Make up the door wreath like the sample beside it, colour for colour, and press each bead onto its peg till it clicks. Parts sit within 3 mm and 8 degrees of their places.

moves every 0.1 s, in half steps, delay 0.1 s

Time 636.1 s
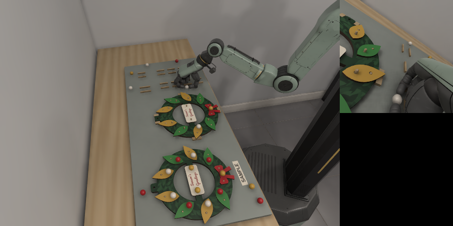C546 R515692478498600500400498507009t522535627i524576629m508552586r487549576e623658450

Ri500499500m500500496r500500497
Rt500503500i500498500m500500496r500501497
Rm500500496r500501497
Rt500503500i500498500m500500497r500501497
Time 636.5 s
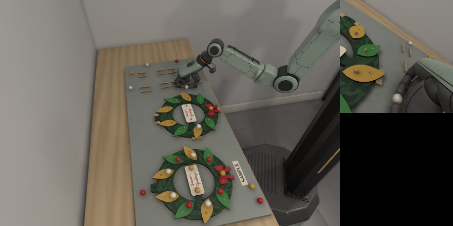C546 R515692478498600500400498507007t522537627i524575629m508552580r487549572e623658450

Rm500501497r500501497
Rt500503500i500498500
Rm500502499r500501498
Ri500498500r500501499
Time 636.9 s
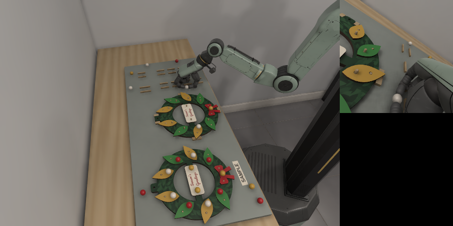C546 R515692478498600500400498507006t522538628i524574629m508553576r486550568e623658450

Rt500504500
Rr500501500
Ri500497499
Rt501504499
hold
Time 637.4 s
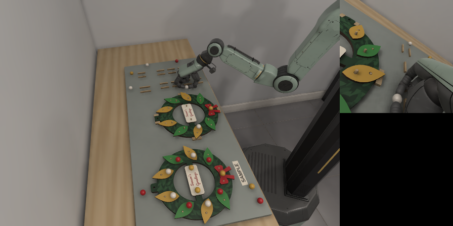C546 R515692478498600500400498507006t522539628i524574629m508554576r486552567e623658450

R498504500
R498496500
R498486500
R498470500
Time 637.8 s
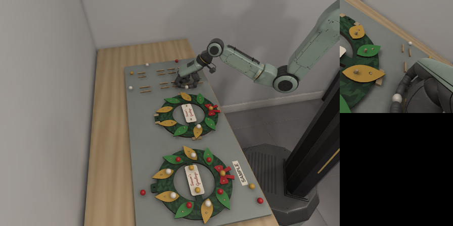C546 R515692478498600500400498507006t522539628i524574629m508554576r486552567e623658450

R501456494
R503450472
R502454450
R504470430
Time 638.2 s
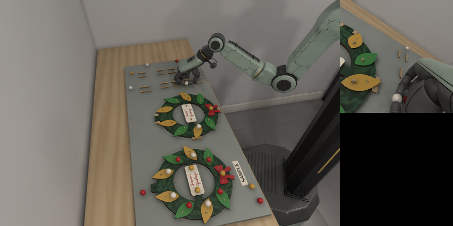C546 R515683475498600500400498507005t523539628i524574629m508554576r486552567e621658450

R504490417
R503508423
R502520441
R502528464
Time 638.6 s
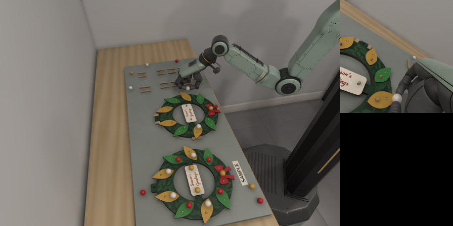C546 R516680459498600501400498507005t523539628i524574629m508554576r486552567e624659445

R501530484
R501520494
hold
hold
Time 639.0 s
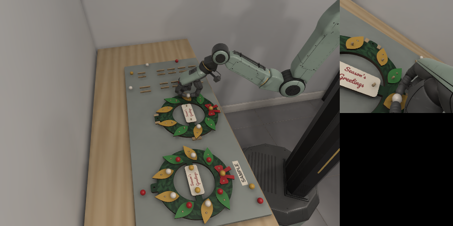C546 R516685454498600500400498507005t523539628i524574629m508554576r486552567e627659444

hold
hold
R498502502
hold
R500504502
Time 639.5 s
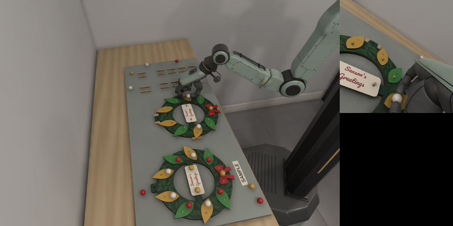C546 R516686454498600500400498507005t523539628i524574629m508554576r486552567e627659444

R500504500
R500506500
R500506500
R502508500
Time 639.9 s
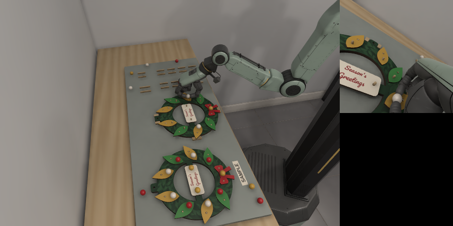C546 R516687454498600500400498507005t523539628i524574629m508554576r486552567e627659444

R500510500
hold
hold
hold
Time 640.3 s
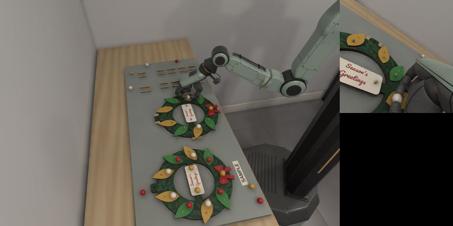C546 R516688454498600500400498507005t523539628i524573629m508554576r486552567e627659444

Rt500503499
Rt500501500i500499500
Rt500499500i500501500
hold
Rt500499500i500501500
Rt500499500i500501500
Rt500496501i499503500
Rt500495502
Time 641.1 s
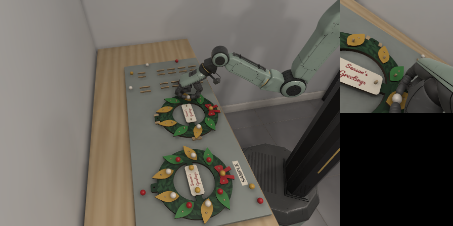C546 R516688454498600500400498507008t522538628i524575630m508554576r486552567e627659444

Rt500497500i500503500m500499503r500499502
Rt500498499
R500500500t500499499i500501500m500499504r500498504
R500490500m500499506r500499506
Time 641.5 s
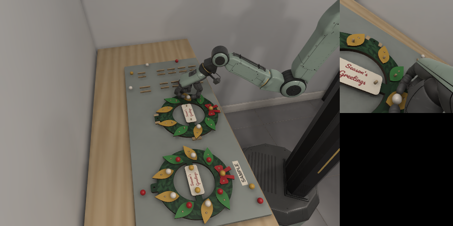C546 R516688454498600500400498507013t522534629i523578630m508553578r486551569e627659444

R500478500i500501501m500500507r500499507
R496474499500500502500m500500507r500499506
R488474500501500504500r500499504
R478484500501500506500m500500503r500499503
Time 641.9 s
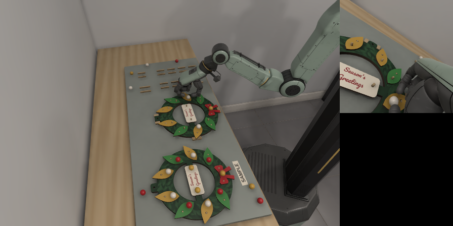C546 R515684454497600500400497507014t522533628i524579630m508553586r487549577e626659444

R469496501499500506500
R478504500499500504500
R490508500
R498512500
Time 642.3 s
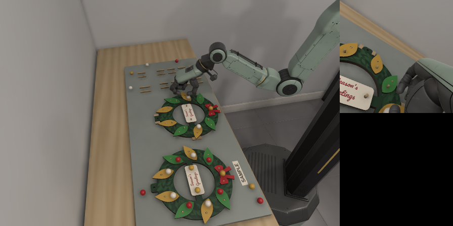C546 R510683454494600500400494507014t522533628i524580630m508553589r487548580e623659444

R502510500
R502514500t500499501
R500516500
Rt500498503
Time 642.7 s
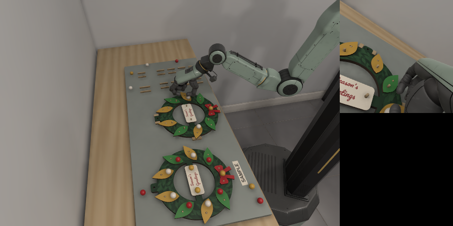C546 R510684454493600500400493507013t522534627i524580630m508553589r487548580e623659444

R500514500
hold
Rt500498504
R500510502t500498503
R499492506t500499502
R499474518500496500500t500498502
